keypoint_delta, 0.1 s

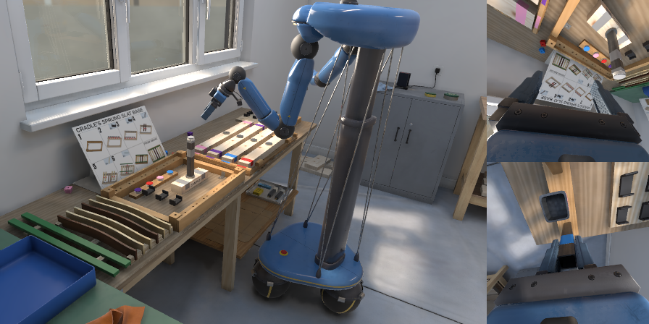R 423 645 2504, 0 100 0, -88 0 47, 30. L -132 509 1631, -58 82 3, -5 0 -100, 94. Base. Camera 790, 3 41 91, 100 -7 0

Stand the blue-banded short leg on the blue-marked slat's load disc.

R500493500474501514526501486 L500500500 B500500500
